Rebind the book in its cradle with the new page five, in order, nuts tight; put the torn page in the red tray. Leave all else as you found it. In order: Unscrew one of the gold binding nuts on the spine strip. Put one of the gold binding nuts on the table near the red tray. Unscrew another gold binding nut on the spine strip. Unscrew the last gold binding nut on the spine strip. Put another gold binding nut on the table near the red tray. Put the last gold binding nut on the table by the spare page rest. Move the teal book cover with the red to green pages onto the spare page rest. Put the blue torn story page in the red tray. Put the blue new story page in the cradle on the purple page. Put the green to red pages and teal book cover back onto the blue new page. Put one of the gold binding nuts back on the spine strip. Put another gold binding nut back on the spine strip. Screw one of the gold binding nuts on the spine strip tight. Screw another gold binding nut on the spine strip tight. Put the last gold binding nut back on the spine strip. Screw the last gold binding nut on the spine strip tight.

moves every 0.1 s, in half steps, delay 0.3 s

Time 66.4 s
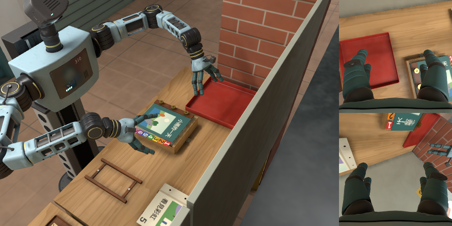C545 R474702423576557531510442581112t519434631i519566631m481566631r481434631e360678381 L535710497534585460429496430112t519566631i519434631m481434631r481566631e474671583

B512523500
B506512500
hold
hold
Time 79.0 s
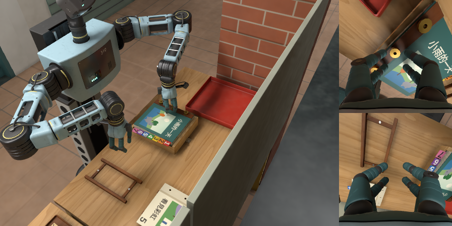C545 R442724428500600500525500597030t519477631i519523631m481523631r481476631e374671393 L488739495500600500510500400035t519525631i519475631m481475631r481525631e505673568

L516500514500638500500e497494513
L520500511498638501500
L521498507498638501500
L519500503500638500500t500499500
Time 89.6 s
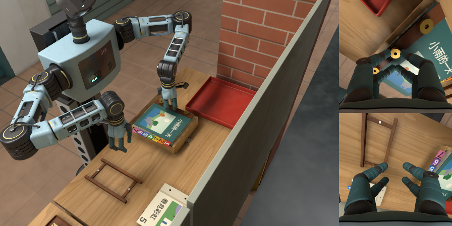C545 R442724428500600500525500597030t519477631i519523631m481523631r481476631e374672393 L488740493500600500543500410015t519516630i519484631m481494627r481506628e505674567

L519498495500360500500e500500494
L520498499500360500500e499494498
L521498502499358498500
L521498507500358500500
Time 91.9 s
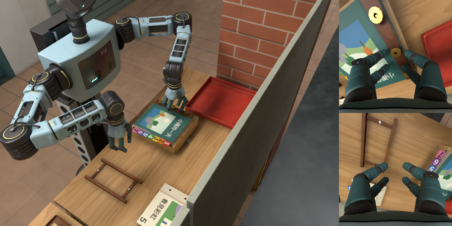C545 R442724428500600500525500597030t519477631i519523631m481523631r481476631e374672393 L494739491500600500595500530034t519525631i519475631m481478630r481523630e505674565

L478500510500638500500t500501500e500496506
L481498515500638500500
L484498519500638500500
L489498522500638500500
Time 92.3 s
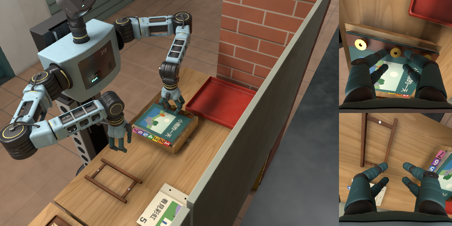C545 R442724428500600500525500597030t519477631i519523631m481523631r481476631e374671393 L490739491500600500589500455034t519525631i519475631m481475631r481525631e505674565

L494500522500638500500
L498500523500638500500e499496521
Re504498499 L504500522500638500500e496494524
L508500521500638500500e497494519
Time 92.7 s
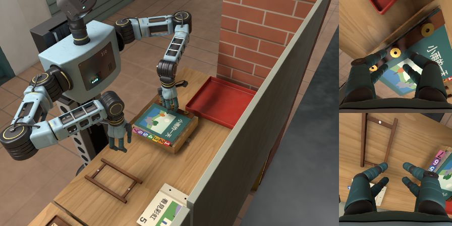C545 R442724428500600500525500597030t519477631i519523631m481523631r481476631e374672393 L488739494500600500523500403035t519526631i519475631m481475631r481525631e505674567

L512500520500638500500e496500518
L515498517500638500500e496500518
L518498512500638500500e498502515
L519500507500638500500e498500509
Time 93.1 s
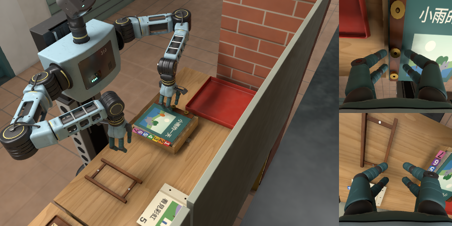C545 R442724428500600500525500597030t519477631i519523631m481523631r481476631e374672393 L489739498500600500440500420035t519526631i519475631m481475631r481525631e504673571

L521498502500638500500t500498500i500502500m500502500r500498500e500498506
L520500499500638500500t500497500i500505499m500506499r500495499e500496500
L519500493500638500500t500498500i500502500m500502500r500499500
L516502489500638500500t500497500i500505499m500506499r500494499
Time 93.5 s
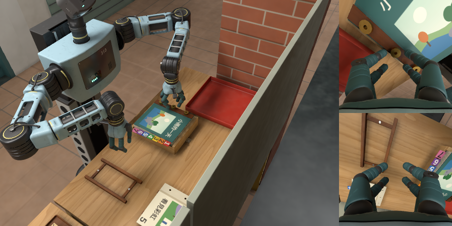C545 R442724428500600500525500597030t519477631i519523631m481523631r481476631e374672393 L493739500500600500400500506034t519525631i519475631m481475631r481525631e504673574

L512500484498640501500t500496500i500504500m500504500r500496500
L510502483498640501500t500496500i500503500m500502500r500497500
L505502482499634498500t500496499i500506499m500506499r500495499e504500476
L503500487499594498500t500496500i500504500m500504500r500496500e503498481
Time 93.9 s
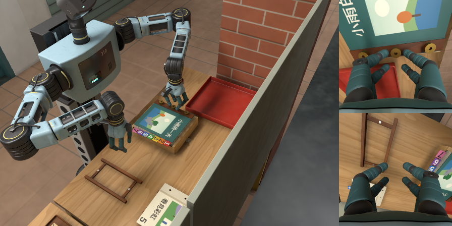C545 R442724428500600500525500597030t519477631i519523631m481523631r481476631e374672393 L496739498500600500432499574027t519522631i519479630m481480631r481521631e504673573

Lt500496501i500503501e501494489
L500500500500514500500t500501501i500498501m500503501r500497501
Lt500502500m500503501r500497501
L498500501t500495498i500507498m500505499r500496499
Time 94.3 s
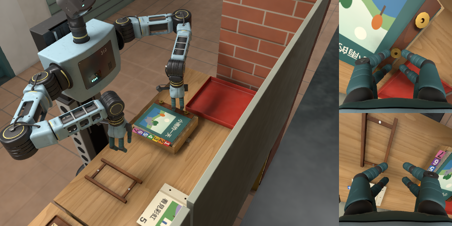C545 R442724428500600500525500597030t519477631i519523631m481523631r481476631e374671393 L497739495500600500498500600019t519518631i519483631m481485630r481516630e505673570

L498500501500494500500t500489496i500514495m500511495r500490495
L496498509500454500500t500487495i500518493m500514493r500486493
L494498516500408500500t500488496r500489495
L489498520500374500500m500507497
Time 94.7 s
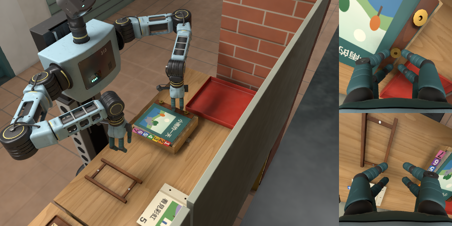C545 R442724428500600500525500597030t519477631i519523631m481523631r481476631e374672393 L497740495500600501501499600018t519518631i519483631m481489631r481512630e505673570

L487498520500362500500m500506497
L484498517500358500500e497500513
L481498513500358500500e498496507
L477498508500358500500e499494504
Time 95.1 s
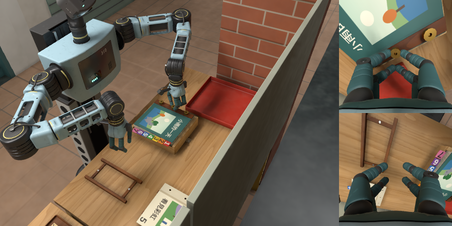C545 R442724428500600500525500597030t519477631i519523631m481523631r481476631e374672393 L496740498500600500446500584015t518516630i519484631m481494628r481506628e504674572

L476498504500358500500
L477498500500358500500
L478498496500358500500
L478498489500360500500
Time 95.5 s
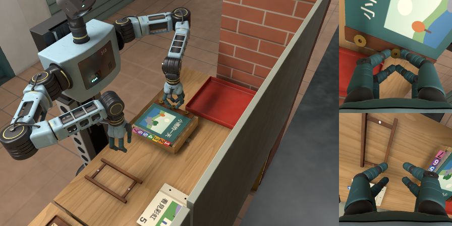C545 R442724428500600500525500597030t519477631i519523631m481523631r481476631e374672393 L493740500500600500401500511015t518516630i519484631m481494628r481506628e504673574

L482498486500358500500e504500478
Re502498499 L487498483500358500500e502496477
L490498480500358500500
L494498479500358500500
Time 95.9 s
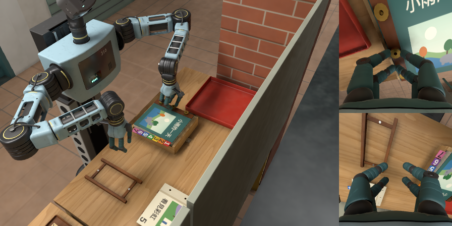C545 R442724428500600500525500597030t519477631i519523631m481523631r481476631e374672393 L489739498500600500429500429015t518515630i519484631m481494628r481506628e504674573

L501498479500358500500
L505498480500360500500
L509498481500360500500e502496485
L513498486500358500500
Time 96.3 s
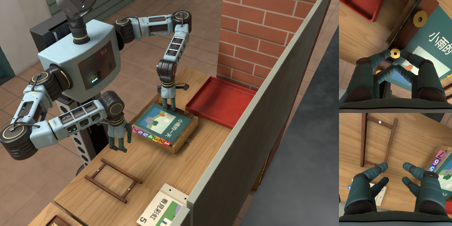C545 R442724428501600500525500597030t519477631i519523631m481523631r481476631e374672393 L488739495500600500512500401015t518515630i519484631m481494628r481506628e505674569

L516498489500358500500
L519498493500358500500
L520498497500360500500
L519498503499360498500
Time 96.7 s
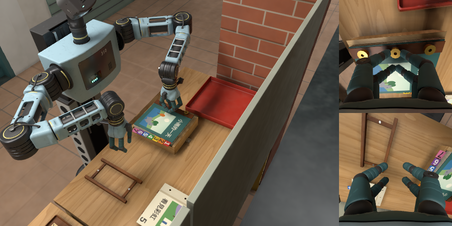C545 R442724428500600500525500597030t519477631i519523631m481523631r481476631e374672393 L490739491500600500585500447015t518515631i519484631m481494628r481506628e505674566

L519498507502360499500
L518498512500358500500e499496511
L514498515500364500500
L509498512500402500500
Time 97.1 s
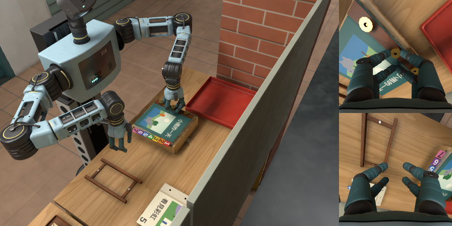C545 R442724428500600500525500597030t519477631i519523631m481523631r481476631e374672393 L494739491500600500590500543015t518515631i519484631m481494628r481506628e505675566

hold
hold
L498498501500498500500
hold
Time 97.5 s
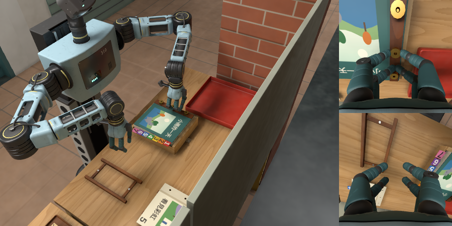C545 R442724428500600500525500597030t519477631i519523631m481523631r481476631e374671393 L496739493500600500548500588015t519515631i519484631m481494628r481506628e505675568

hold
Lt500492498i500513495m500505498r500495498
L498496501500504500500t500497499i500505498m500502499r500498499
L498496499500514500500t500501500i500499500m500499500r500501500
L497494497500530500500t500503500i500497500m500497500r500503500
L492496492500568500500t500504500i500495500m500495500r500505500
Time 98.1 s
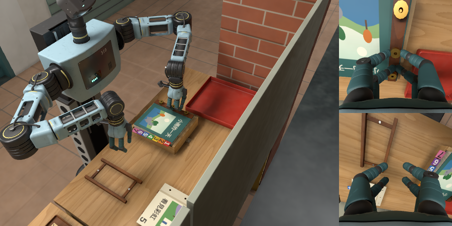C545 R442724428500600500525500597030t519477631i519523631m481523631r481476631e374671393 L496739493500600500546500589016t519516631i519484631m481494628r481507628e505675568

L485496490500606500500t500509500i500491500m500486502r500513502
L480498489500628500500t500507500i500494500m500486503r500514503
L479500493499636498500t500504500m500488502r500511502e501494487
L477500498499638498500m500493501r500507501
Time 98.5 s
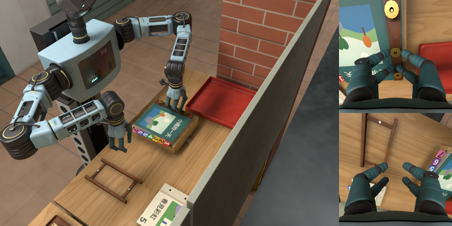C545 R442724428500600500525500597030t519477631i519523631m481523631r481476631e374671393 L496739492500600500569500572024t519520631i519480631m481490628r481510628e505675568

L476500502500638500500
L477498506500638500500m500498501
L480498512500638500500r500502501
L483498515498638501500m500499500
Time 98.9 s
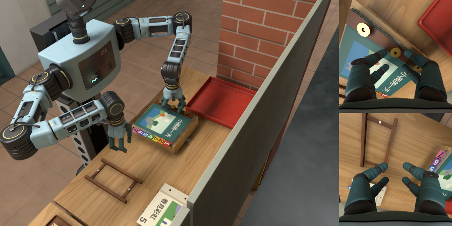C545 R442724428500600500525500597030t519477631i519523631m481523631r481476631e374671393 L492739490500600500600500495034t519526631i519475631m481477631r481523630e505674565

L484500519500638500500e499498511
L489500522500638500500e498494517
L494500522500638500500e498494517
Re504508499 L498500523500638500500e496496522
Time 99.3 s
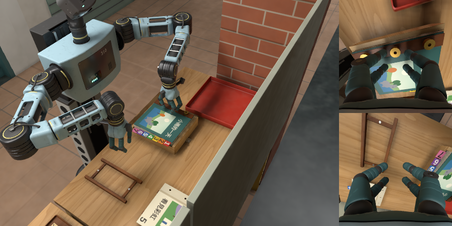C545 R442724428500600500525500597030t519477631i519523631m481523631r481476631e374671393 L489738492500600500560500420034t519526631i519475631m481475631r481525631e505675566

L502498524500638500500
L508500523500638500500
L513498519500638500500
L516500514500638500500
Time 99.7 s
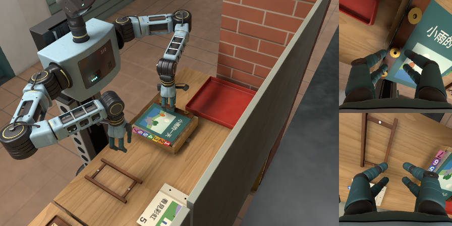C545 R442724428500600500525500597030t519477631i519523631m481523631r481476631e374671393 L488739496500600500477500403034t519526631i519475631m481475631r481525631e505674569

L518498512500638500500
L519498507500638500500e498494509
L519500503500638500500t500499500i500501500r500498500e500496506
L520500497500638500500t500496499i500506499m500506499r500493498e501496496
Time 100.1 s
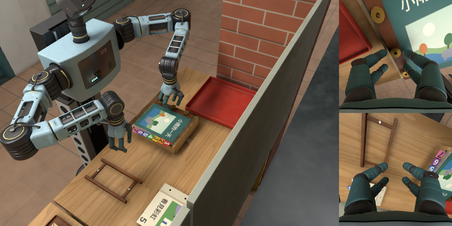C545 R442724428500600500525500597030t519477631i519523631m481523631r481476631e374672393 L490739499500600500411500455034t519526631i519475631m481475631r481525631e504674573

L519500493500638500500t500499500i500501500m500500501r500499500e502500491
L518500489500640500500t500496499i500506498m500506499r500493498e503500487
L513502486498640501500t500495500i500505500m500504500r500495500e502498485
L510502483498638501500t500497500i500501500m500502500r500499500
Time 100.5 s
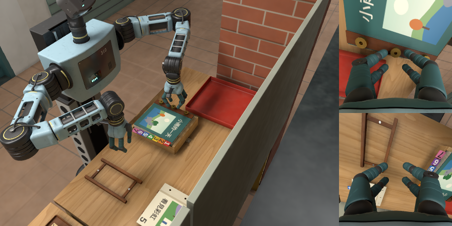C545 R442724428500600500525500597030t519477631i519523631m481523631r481476631e374672393 L494739499500600500408500540030t519523631i519478631m481477631r481522631e504674574

L505502482498630499500t500497499i500505499m500506498r500495499
L501500487499590498500t500496501i500503501m500504501r500497501
L498500494t500497501
L499500498500512500500t500502501i500498501m500502501r500497501
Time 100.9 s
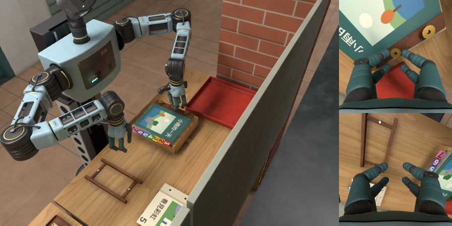C545 R442724428500600500525500597030t519477631i519523631m481523631r481476631e374673393 L497739496499600500472500596022t519520631i519481630m481480631r481519630e504673572

L498500501t500499500i500501500m500501500r500499500
Lt500494498i500508498m500506498r500494498
L499498502500492500500t500489496i500515495m500512495r500488495
L496498509500450500500t500489496i500515494m500513494r500487494
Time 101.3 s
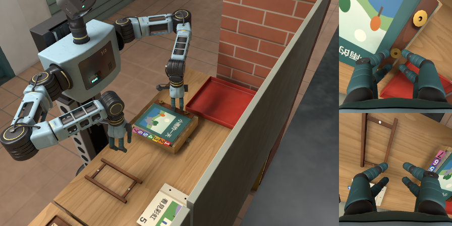C545 R442724428500600500525500597030t519477631i519523631m481523631r481476631e374673393 L497739495500600500501500600021t519519632i519482631m481484631r481515631e505674570

L494498516500402500500i500513495m500508497r500492497
L491498521500372500500t500491497m500504499r500497499
L487498520500362500500m500503499e496494518
Re504496501 L484498517500360500500i500512496r500498499
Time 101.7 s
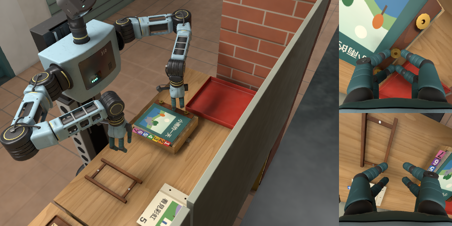C545 R442724428500600500525500597030t519477631i519523631m481523631r481476631e374673393 L497739496500600500474500596016t518516631i519484631m481493628r481506627e504674572

L479498514500358500500t500493498i500511496e498498509
L477498508500358500500m500502499e500506500
L476498504501358502500e500508500
L477498498501358502500e502500491
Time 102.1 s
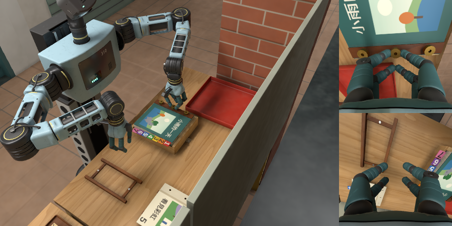C545 R442724428500600500525500597030t519477631i519523631m481523631r481476631e374673393 L495739499500600500414500551016t518516631i519484631m481493628r481507628e504673574

L478498494500358500500
L478498489500358500500
L482498486500358500500
L487498483500358500500
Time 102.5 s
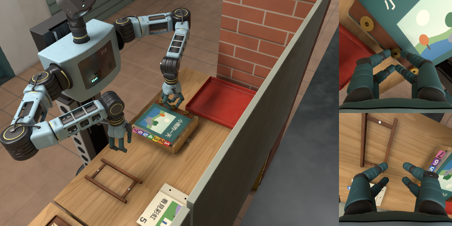C545 R442724428500600500525500597030t519477631i519523631m481523631r481476631e374672393 L490739499500600500411500454016t518516631i519484631m481493628r481507628e504674574

L490498480500360500500e503500474
L494498479500360500500e503500474
L501498479500358500500e504500476
L505498480500358500500e501500481
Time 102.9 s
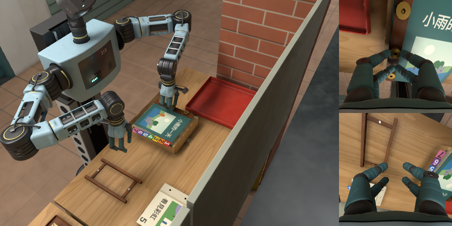C545 R442724428500600500525500597030t519477631i519523631m481523631r481476631e374672393 L488739496500600500480500402016t518516631i519484631m481493628r481507628e505675570

Re504498501 L509500481500358500500e501498479
L513498486500360500500
L518498489500360500500
L519498493500358500500
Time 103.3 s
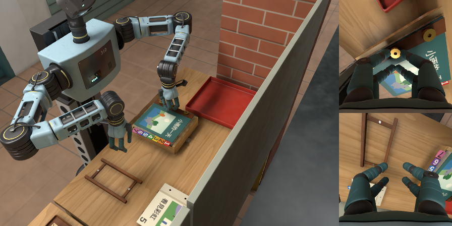C545 R442724428500600500525500597030t519477631i519523631m481523631r481476631e374672393 L488739493500600500555500417016t518516631i519484631m481493628r481507628e505674567

L520498499500358500500
L519498503500358500500
L519500509500360500500e498498507
L518500514500360500500e499498511
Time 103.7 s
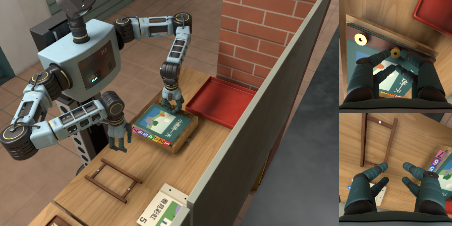C545 R442724428500600500525500597030t519477631i519523631m481523631r481476631e374672393 L492739490500600500600500502016t518516631i519484631m481493628r481507628e505675565

L514498515500368500500e499498511
L509496512500408500500
L502492508500454500500
L499490502
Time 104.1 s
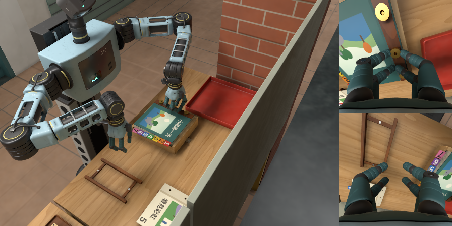C545 R442724428500600500525500597030t519477631i519523631m481523631r481476631e374672393 L496739492500600500562500578016t518516631i519484631m481493628r481507628e505675568

L498490501
L498492501
hold
hold
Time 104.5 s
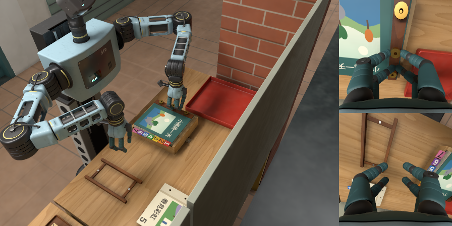C545 R442724428500600500525500597030t519477631i519523631m481523631r481476631e374672393 L496738493500600500545500589016t518516631i519484631m481493628r481507628e505675568

hold
hold
L504500538500540500500t501494498i499510496m500501499r500499499
L508500576500580500500i499510496
L509498603500606500500t500495498i499509496m500501500r500501500
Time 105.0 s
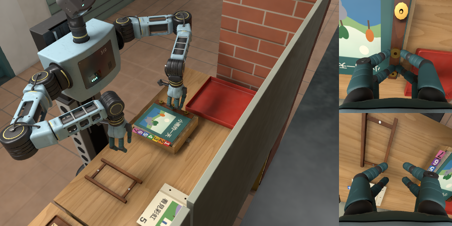C545 R442724428500600500525500597030t519477631i519523631m481523631r481476631e374672393 L496737493500600500545500589016t518516631i519484631m481493628r481507628e505674568

L510498611500612500500i499509497m500500501
L506500614500614500500i499509497
L506500614502614499500i499508497
L505502617502614499500
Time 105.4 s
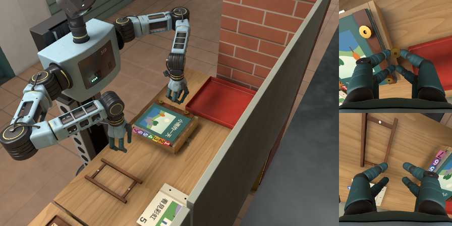C545 R442724428500600500525500597030t519477631i519523631m481523631r481476631e374672393 L498737506500600500581500558016t519516631i519484631m481493628r481507628e503675580

L503506619502614499500t500495499i499508497m500500499
L501530612502614499500i499509497
L500560598502612499500i499508497
L495588574502612499500i499508497
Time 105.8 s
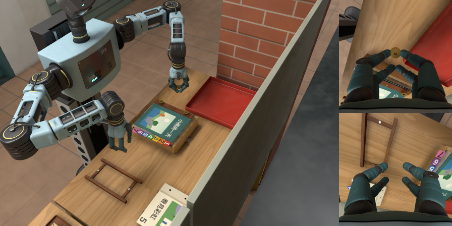C545 R442724428500600500525500597030t519477631i519523631m481523631r481476631e374672393 L499738527500600499600500490016t518516631i519484631m481492629r481508628e492676600

L493600552500606500500
L493580529499574498500
L495550514499536498500i499508497
L497522503i499508497
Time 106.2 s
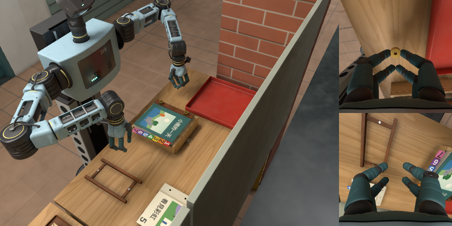C545 R442724428500600500525500597030t519477631i519523631m481523631r481476631e374672393 L499752544499600500563500422016t518516631i519484631m481492628r481508628e478677615

L498508501i499508497
Li499508497
L500500500t500496498i499506498
Lt500499499i500502499
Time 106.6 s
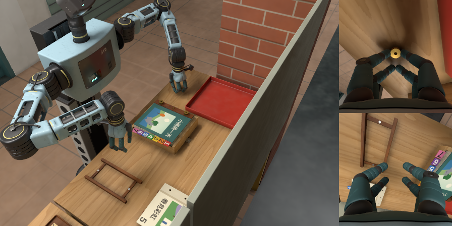C545 R442724428500600500525500597030t519477631i519523631m481523631r481476631e374672393 L499759546500600500549500413016t518516631i519484631m481492628r481508628e478678615

Lt500501500i500499500m500499500r500501500
Lt500503500i500497500m500497500r500503500
Lt500505500i500495500m500494500r500506500
Lt500506500i500493500m500489502r500511502
